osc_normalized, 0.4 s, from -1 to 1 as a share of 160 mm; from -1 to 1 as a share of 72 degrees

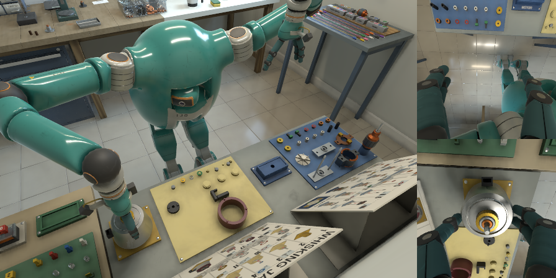R 487 -347 82, 0 0 -100, -99 -11 0, 87, tips 0 -52 146, 12 52 147, -12 52 147. L 259 314 274, 0 0 -100, 0 -100 0, 126, tips 0 75 145, 12 -74 147, -12 -74 147. Base. Camera 849 -295 709, -61 32 -72, 46 89 1

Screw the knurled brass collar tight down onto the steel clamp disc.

[0.000, 0.000, 0.000, 0.000, -0.001, 0.061, -0.14, 0.000, 0.000, 0.000, 0.000, 0.000, 0.000, 0.000, 0.000, 0.000, 0.000, 0.000, 0.000, 0.000, 0.000, 0.000, -1.00, 0.000, 0.000, 0.000, 0.000, 0.000, 0.000, 0.000, 0.000, 0.000, 0.000, 0.000, 0.000]
